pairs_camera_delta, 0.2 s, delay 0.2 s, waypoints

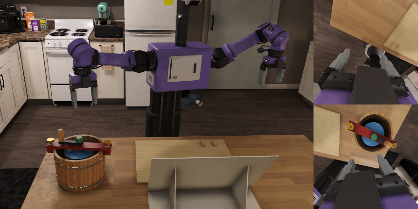R -285 -8 1186, -3 91 42, -86 19 -47, 70. L 546 -113 1440, -3 91 41, -94 12 -32, 94. Base. Camera 1695, 3 -91 -41

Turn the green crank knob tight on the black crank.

done
